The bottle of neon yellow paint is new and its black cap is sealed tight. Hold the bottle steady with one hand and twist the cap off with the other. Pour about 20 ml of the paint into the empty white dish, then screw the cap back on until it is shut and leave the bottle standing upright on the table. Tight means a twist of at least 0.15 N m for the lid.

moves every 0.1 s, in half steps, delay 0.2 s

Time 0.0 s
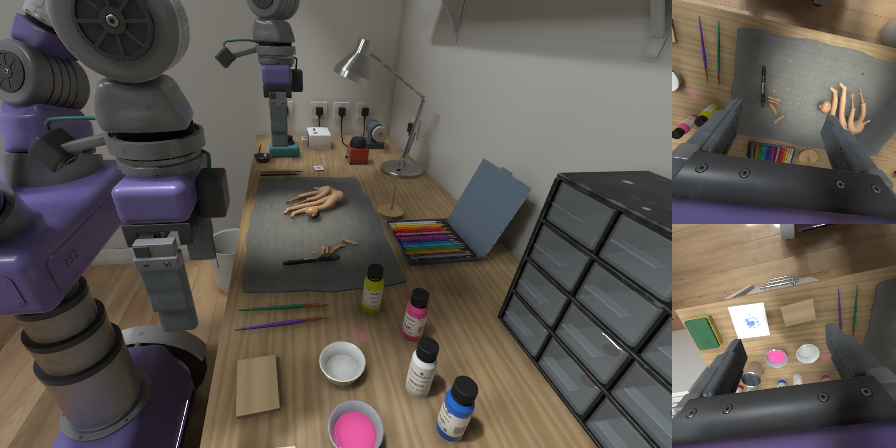C531 R466559313500600500485500599094e407456302 L474548410500600500484500599094e408460430

hold
R503502505501508496500 L502500498500508500500
R509506510502518490500 L505502497500520500495
R515512517505532485500 L507504495500536500500
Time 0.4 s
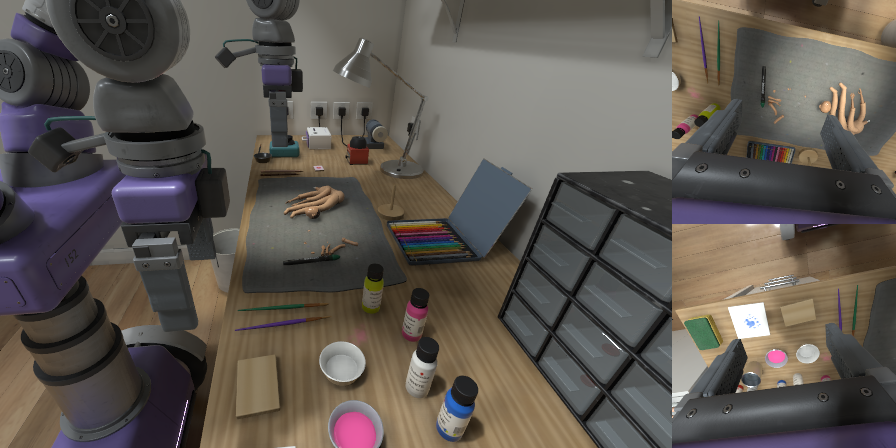C531 R466559313500600500485500599094e407456302 L474548410500600500484500599094e408460430

R524514526510544479496 L511504494500550500497
R527516531512552476500 L513504494500558500500
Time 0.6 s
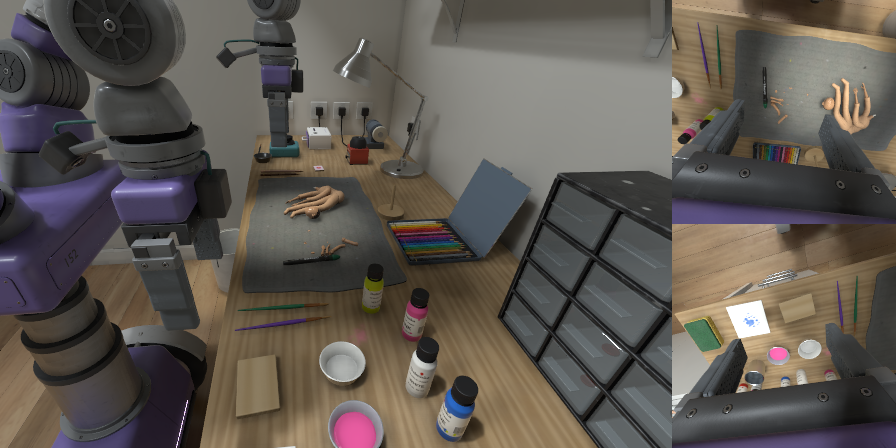C531 R467560314504600501494500600094e406455302 L475548409500600500494500600089e409460430

R529518531516554476500 L513504494500560500497
R527518531520554477500 L514504492500560500500
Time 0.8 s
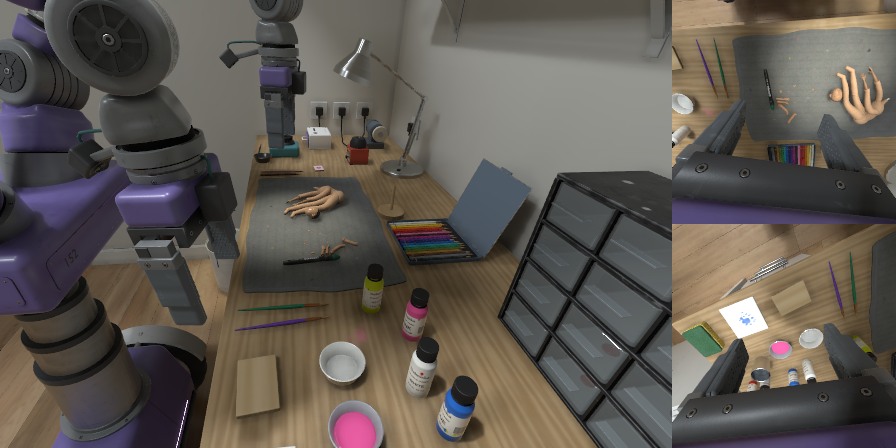C531 R470562317513599503512495599090e406455302 L476548408500600500515500599086e410461430

R527518531524554478497 L514504492500560500497
R527518531526552478500 L514504492500560500500
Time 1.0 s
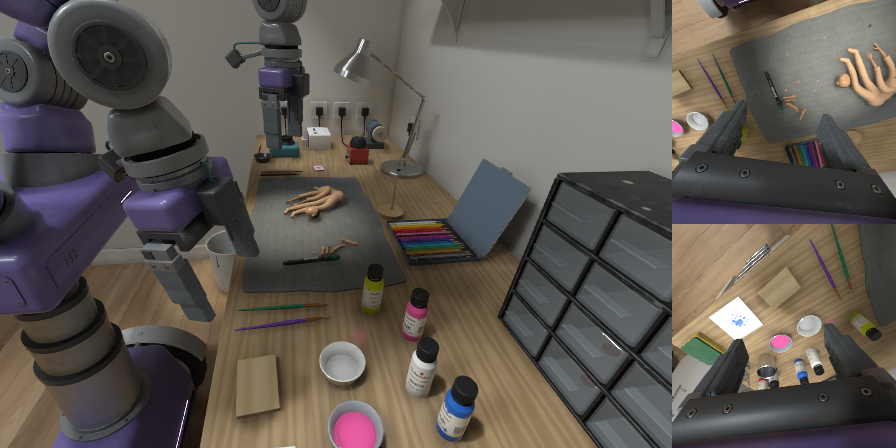C531 R473564321522597506530488595090e407455303 L478549408500600500536500593083e411463431

R527518531530550481500 L514506492500560500497
R529518533532548481500 L514506492500560500500
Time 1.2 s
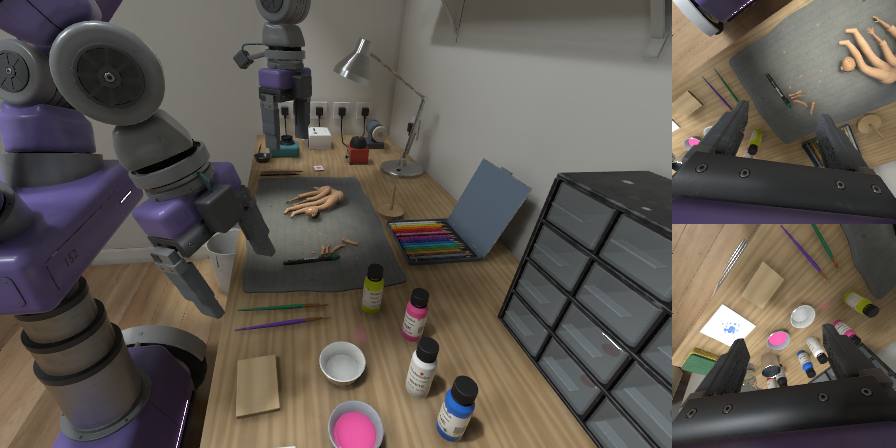C531 R475565323530595508543479588087e408455305 L479549407500600500551500586080e413464431

R529520531535548484497 L513504494500560500497
R527518531537546484500 L513504494500560500500
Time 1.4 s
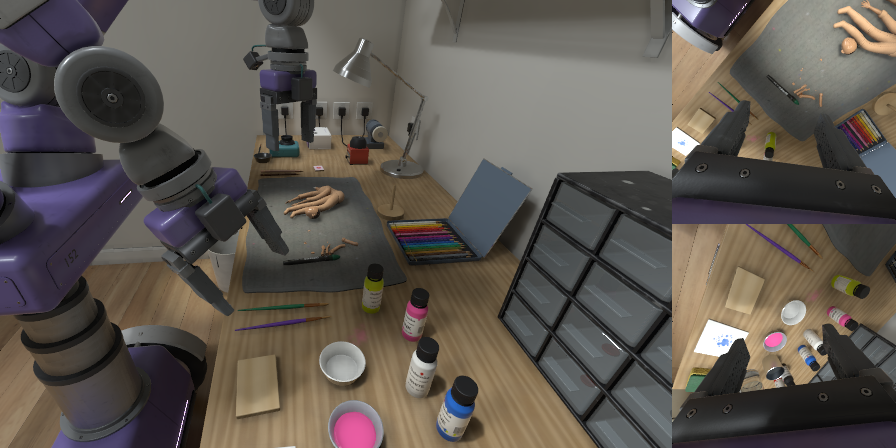C531 R479568327540591513559464572087e410455307 L481550406500600500573500568077e415466432

R528518529539546484500 L514504492500560498496
R527518531543542487500 L514504492500560500500
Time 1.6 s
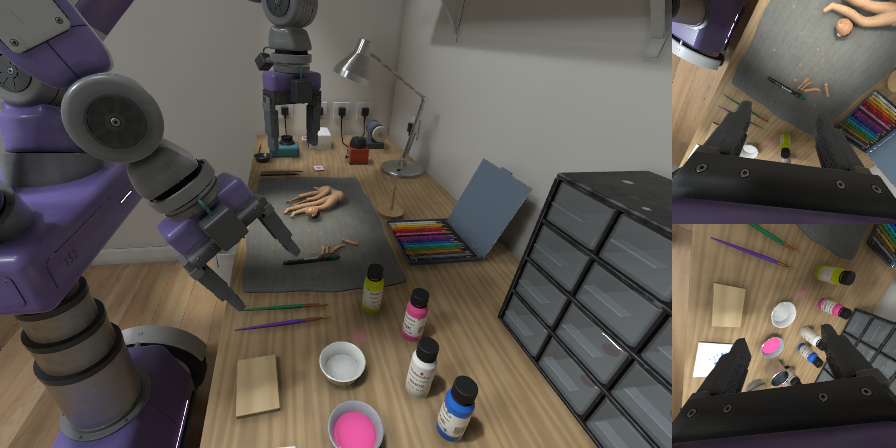C531 R482570331548586516568452555084e414456312 L482550405499600500587500550074e416467432

R529518529545540487497 L514504492500560500497
R529520529546538490500e547534500 L514504492500560500500
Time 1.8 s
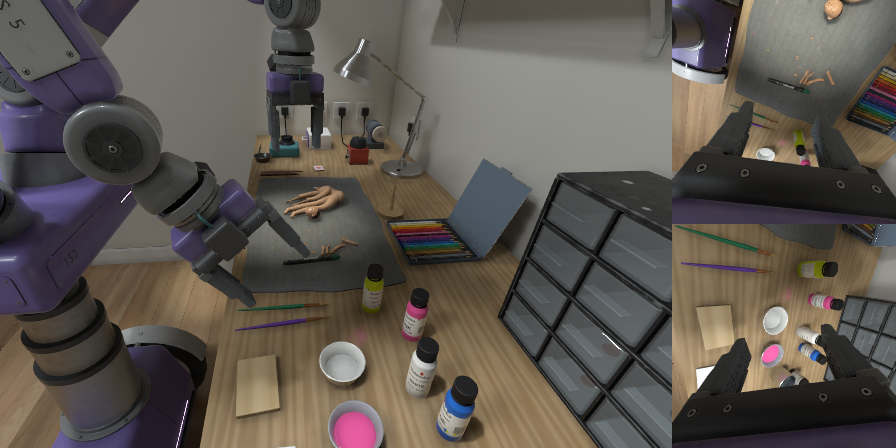C531 R485572334556580520572441536084e418457316 L483551404500600500596500530070e418469433

R527520531548536490500 L514506492500560500497
R527520533550534492500 L514504492500560500500
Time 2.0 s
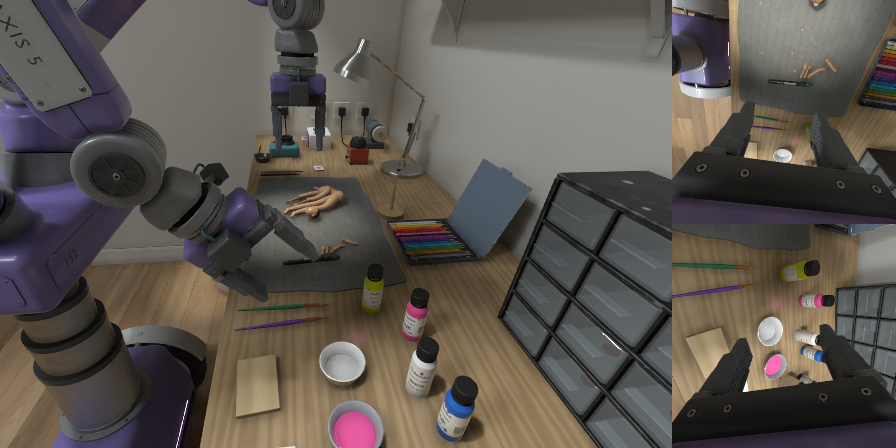C531 R488574337563574524573434514081e422460315 L485551404500600500600500508067e419470433

R527522531552532493500 L514504492500560500497
R529522531554528495500 L514504492500560500500
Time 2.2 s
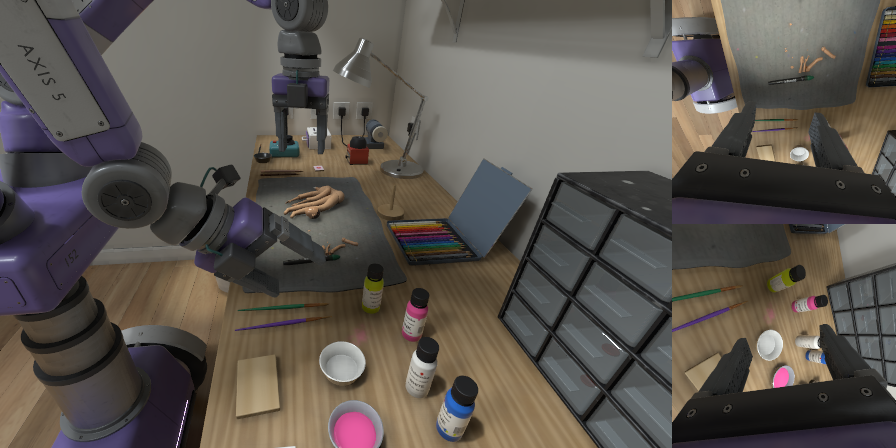C531 R491576341568567528572431492081e427464315 L486552403500600500599500485064e421472434

R529524531556526495497 L514506492500560500497
R531524530557524498500 L514504492500562500500
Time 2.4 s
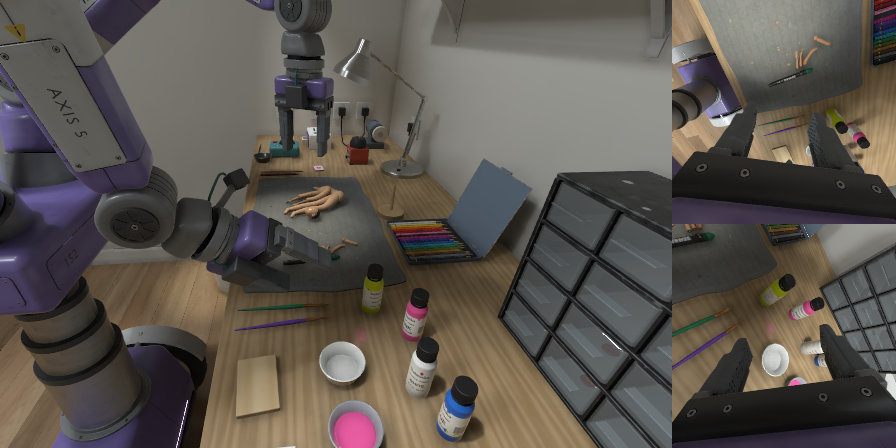C531 R494579344573560532568433470081e433470314 L488552402500600500593500464061e422474434

R529526529557522498496e546576479 L514504492500562500497
R531528530557520500500e542582481 L514504492500560500500
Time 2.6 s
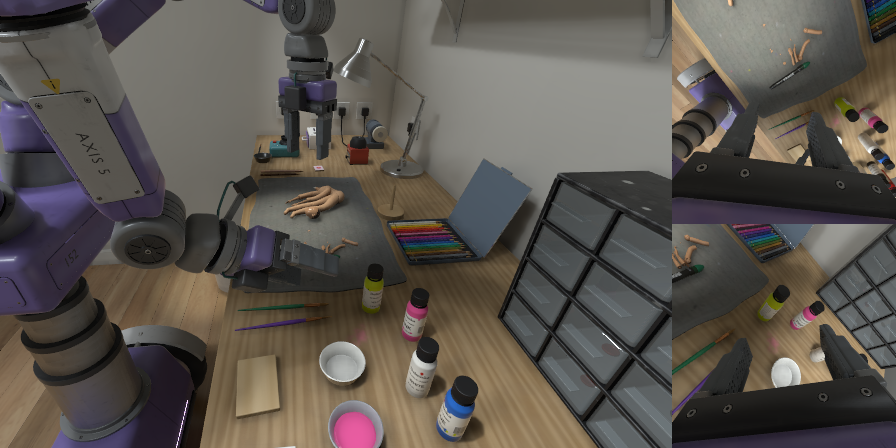C531 R497581347578551537563440450081e438477311 L489552401500600500583500444058e424476434

R531532532559516500500e539588476 L514504492500560500497
R533536530559514502500 L513506494500560500500
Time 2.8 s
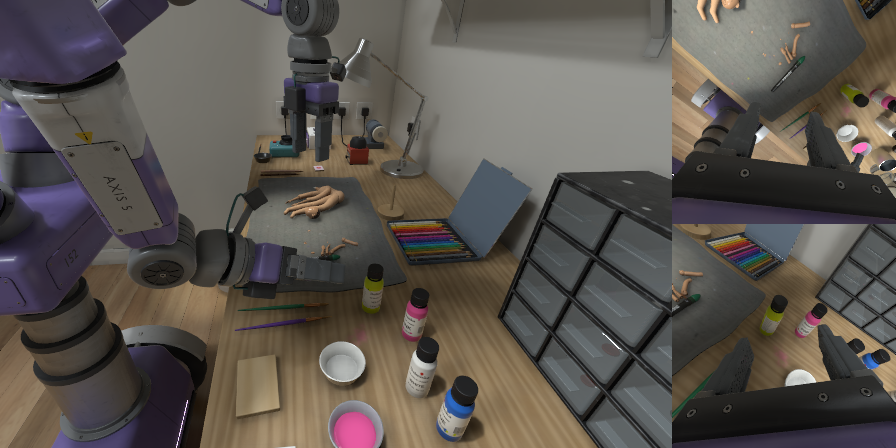C531 R500584351581543540558452434077e443485308 L491553400500600500568500426055e425478434

R536540528560512502500 L514506492500560500500
R534538524553510501500 L511504494500552500500
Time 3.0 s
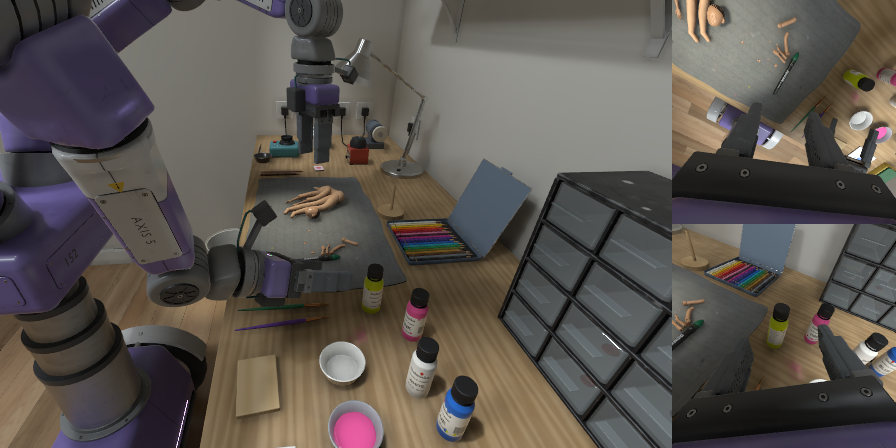C531 R504588354583534544554468422077e447494306 L492553399500600500550500413052e427480434

R527534519540508501500 L509502495500540500500
R516522513524504500500 L505500497498524500500
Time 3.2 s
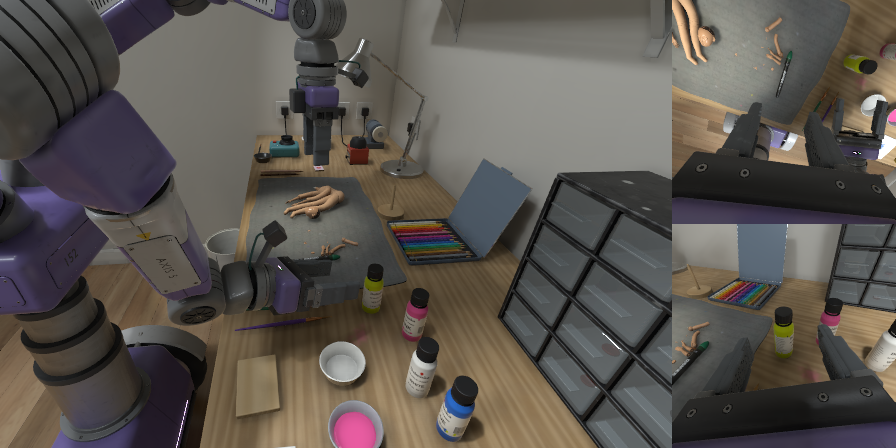C531 R508592357585524547550487415077e450505303 L493554399500600500530500404052e428482434

R507510505 L502500498498510500497
L500500500500502498497
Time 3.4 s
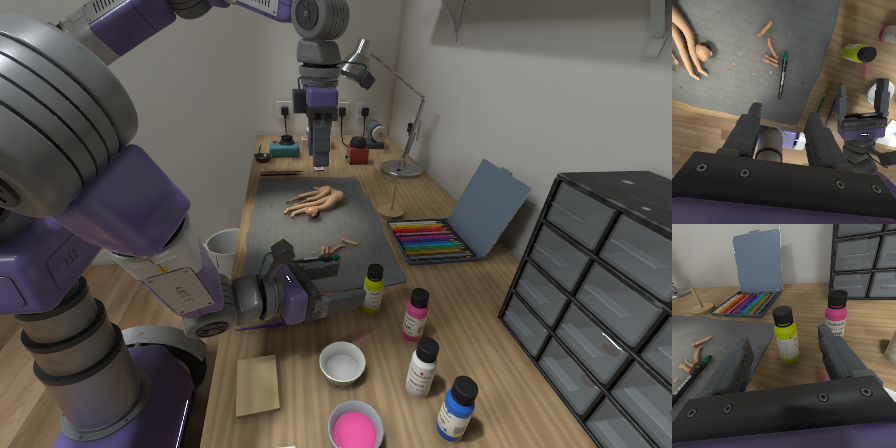C531 R511595359586518547548499412077e452515302 L494554398500600500517500401052e429483433

L498500500500500498497
L500500500500500500500
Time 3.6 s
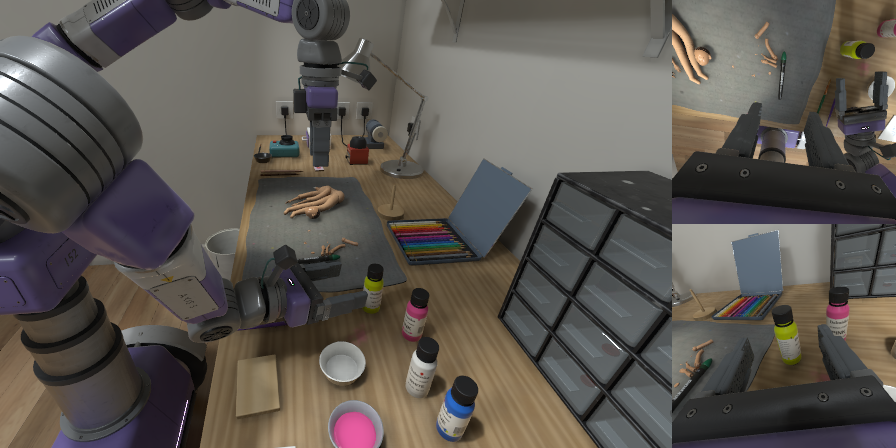C531 R511596359586517547548500412077e452518301 L494554398500600500515500401052e429483434

hold
hold
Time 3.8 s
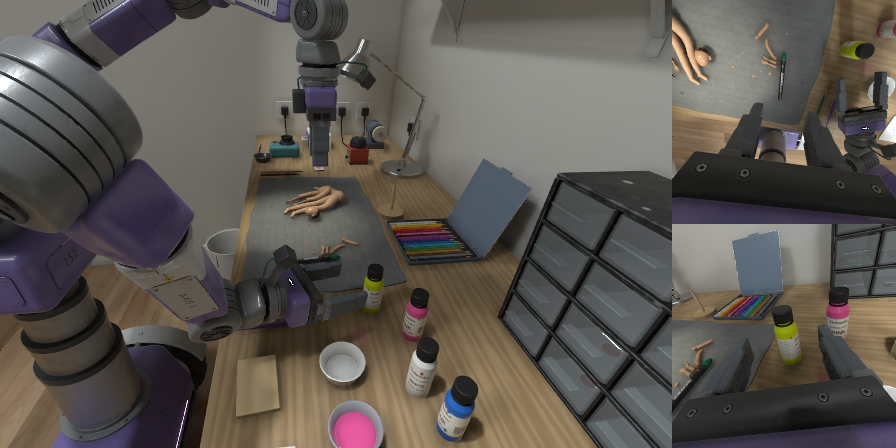C531 R511596359586517547548500412077e452518301 L494554398500600500515500401049e429483434

R502502500500500500496
R511510506
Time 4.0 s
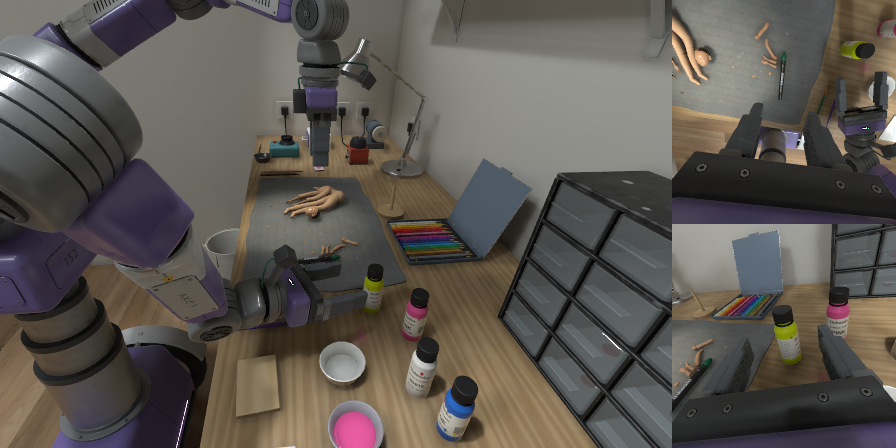C531 R511596359586517547548500412077e452518301 L494554398500600500514500401049e429483434

R524520514500500500487
R539530523e506540511
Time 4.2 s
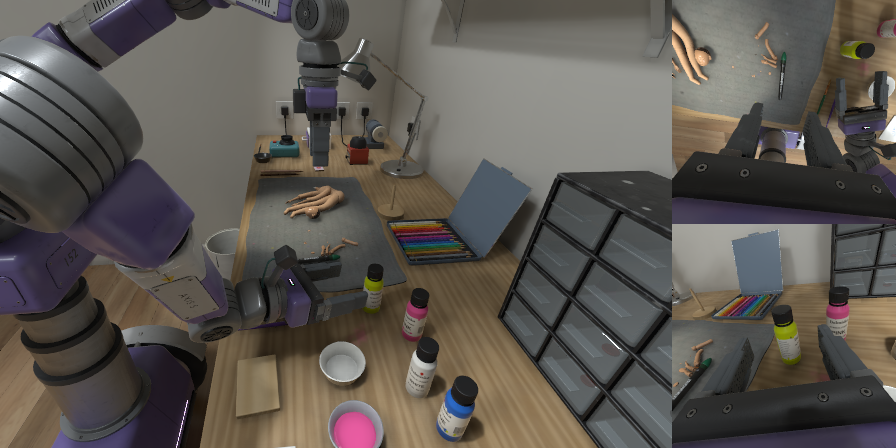C531 R512596359586517547548500412077e452518301 L494554398500600500515500401049e429483434

R549534525500500500494e506548511
R545528522e506540515 Le500502500
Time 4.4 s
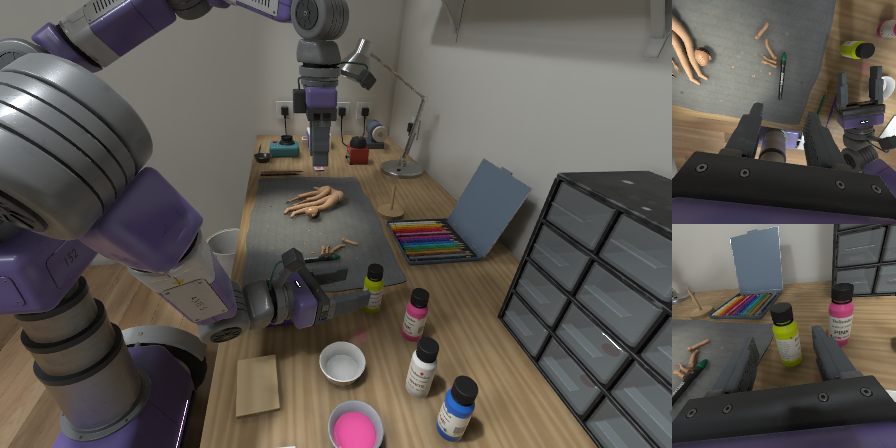C531 R514598360586517547548500412064e453520303 L494554398500600500515500401049e429483434

R535516518e502528511
R524508514e501516506
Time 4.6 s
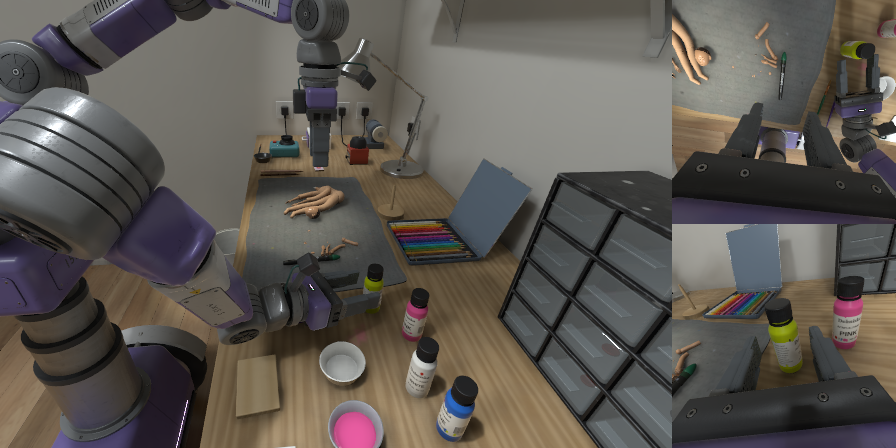C531 R520603363586517547548500412058e453525304 L494554398500600500515500401049e429484434

R513506506e501514504
R506504503
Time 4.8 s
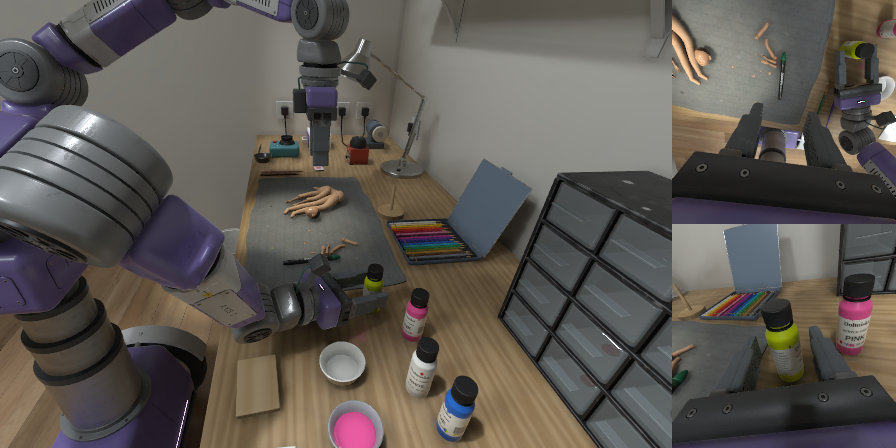C531 R523604365586517548548500412058e454528305 L494554398500600500515500401049e429483434

R502498500500500500497
hold
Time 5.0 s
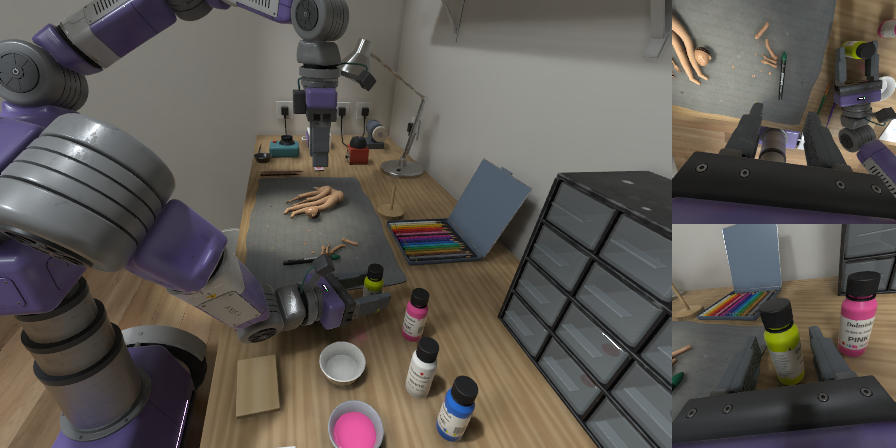C531 R525605366586517547548500412058e454530306 L494554398500600500515500401049e429484434

R500500500500500500460
R500500500500500500460
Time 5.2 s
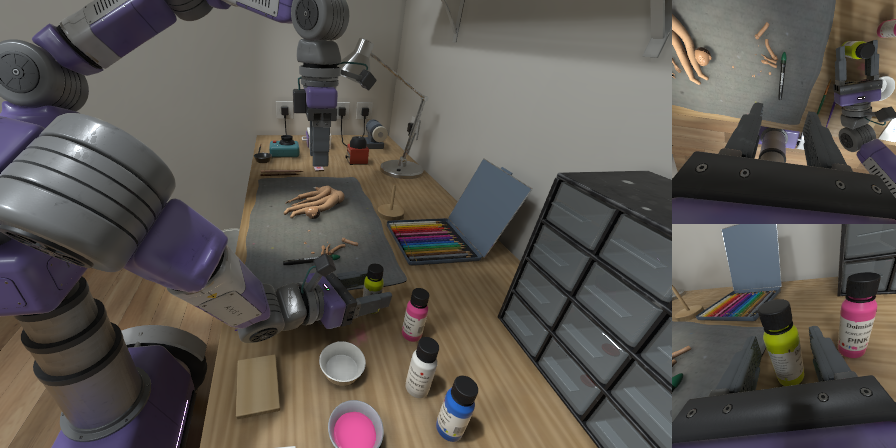C531 R525604366586517548548500412058e454530306 L494554398500600500515500401049e429484434

R500500500500500500460
hold
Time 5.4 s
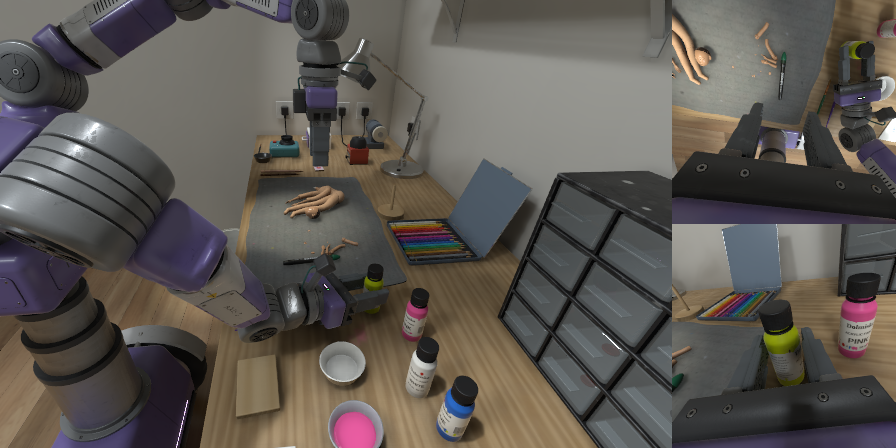C531 R525604366586517547548500412035e454530306 L494554398500600500515500401049e429484434

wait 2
R500490500 L504504487500508500500
R496476501 L509506469500516500500
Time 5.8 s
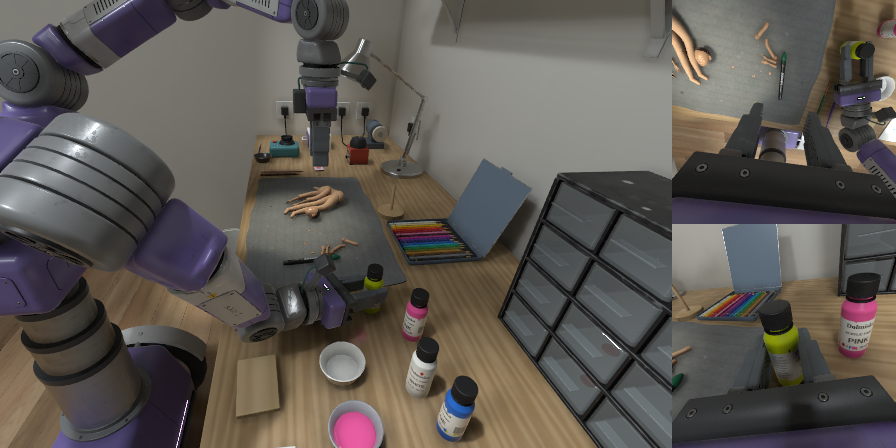C531 R525604366586517547548500412034e454530306 L494554398500600500515500401049e429484434

R478454508500496500500 L515512450500526500500
R456438519500490500500 L518518440500534500500
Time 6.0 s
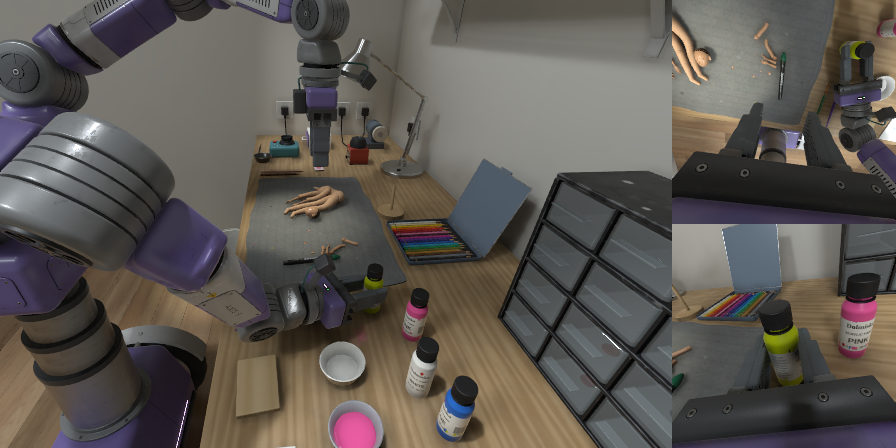C531 R525604366586517547548500412034e454529306 L494554398500600500514500401049e430484433

R436444530500486500500 L519526434500538500500
R423464536500484500500e495460495 L520534432500538500500
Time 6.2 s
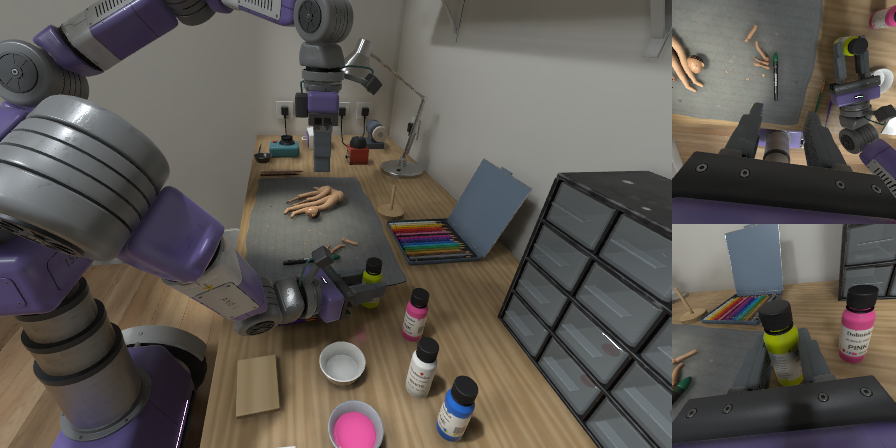C531 R523599367586517548549500413034e453525305 L496555392500600500503500400049e432486430

R430482531500486498500e498480500 L519552434500536498500
R449492524502488498500 L518566442500532498500
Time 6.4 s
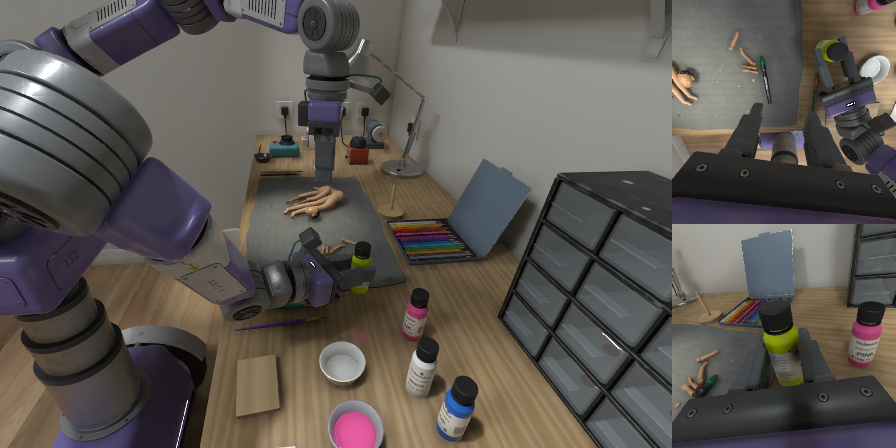C531 R516593370583518552553500415034e452519303 L498558385500600500489500401049e435490424

R473498514 L512566464500522500500
R491500505500498500500 L507556483500512500500
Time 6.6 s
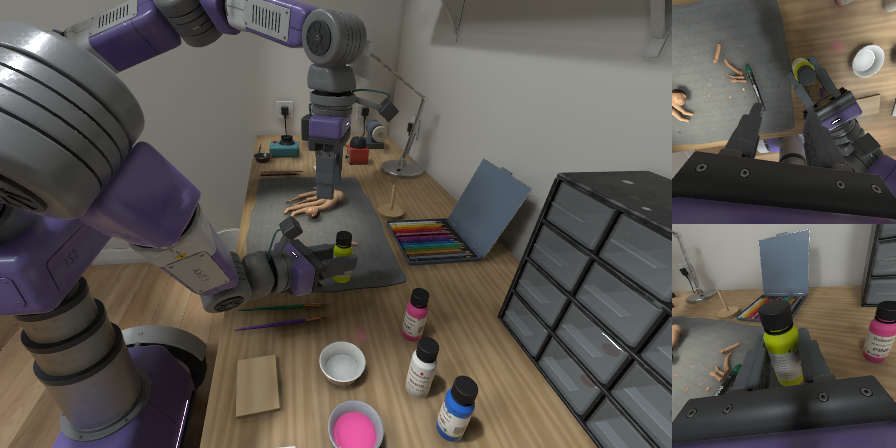C531 R508591373581518557558500418034e452516303 L500563378500600500476500403049e438495418

L503532496
hold
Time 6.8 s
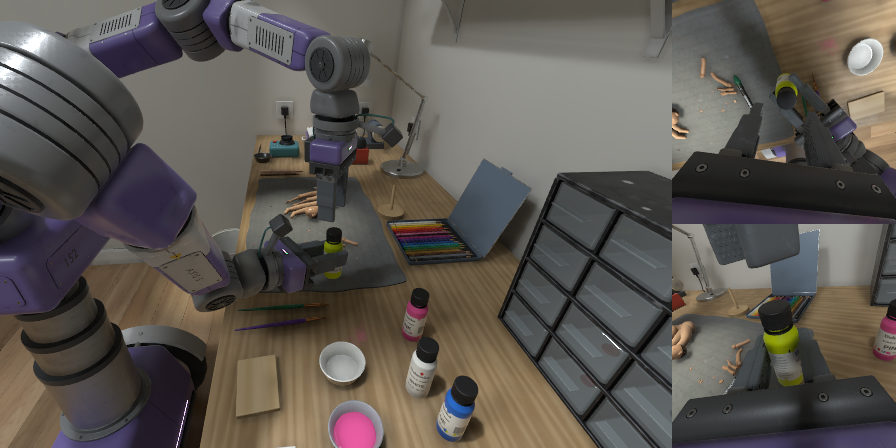C531 R505591375579517559560500420034e452516303 L502571373500600500467500406049e440500414

hold
hold
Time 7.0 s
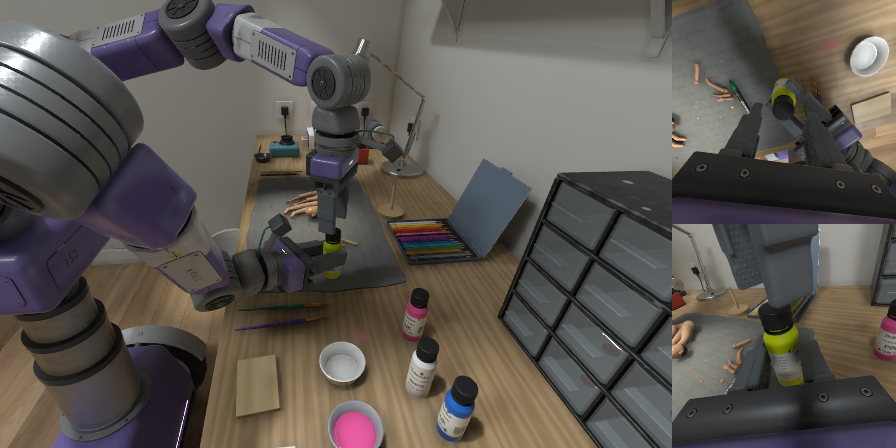C531 R505591375579517559560500420034e452516303 L502575373500600500465500406049e440503413

L502512500500506500497
R500500500 L502524500500514500500
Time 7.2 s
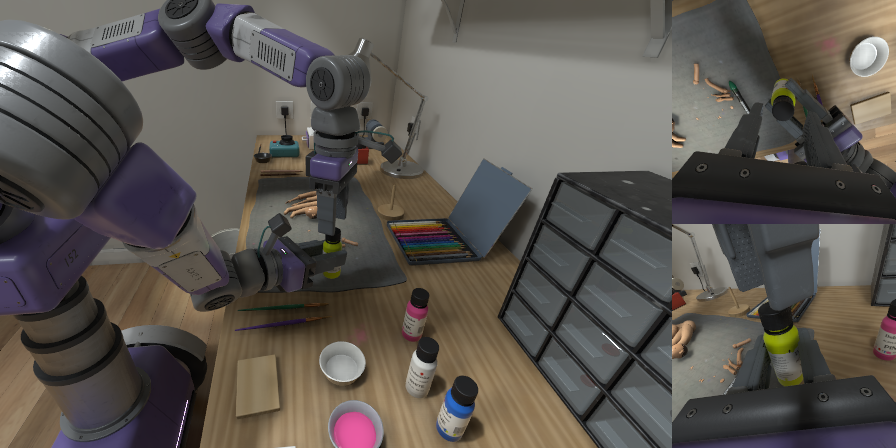C531 R505590375579517559560500420034e452516303 L502575373500600500465500406049e440503414

L500532500500518500500
L500530500500518500500
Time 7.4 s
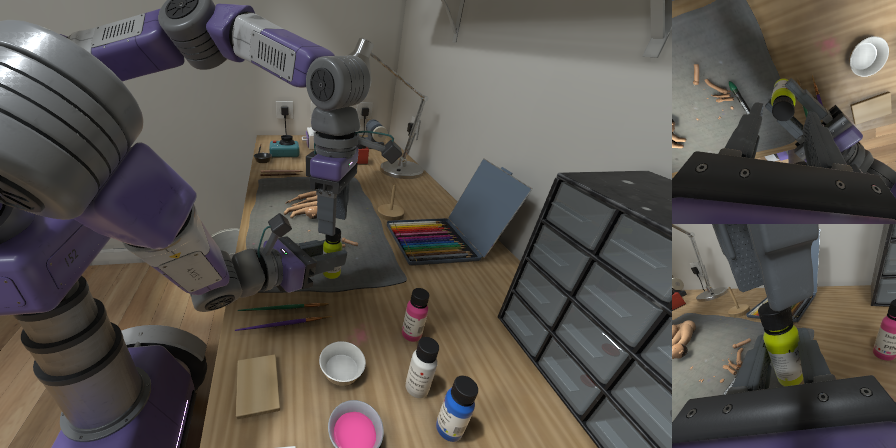C531 R505590375579517559560500420034e452516303 L502575373500600500464500407049e441503414

L502518500500510500496
hold
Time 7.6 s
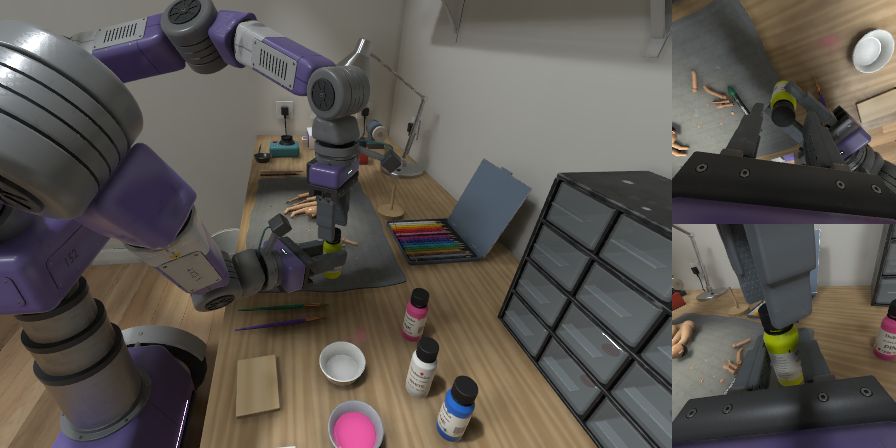C531 R505591375579517559560500420034e452516303 L502579373500600500458500409046e441505414

hold
L498498500500500500460
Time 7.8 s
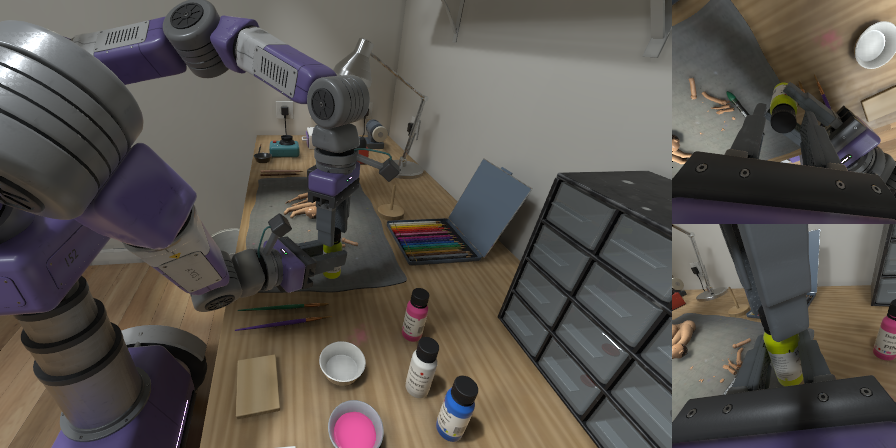C531 R505591375579517559560500420034e452516303 L502581373500600500454500411042e441506414

L498500500500500500460
L500500500500500500472
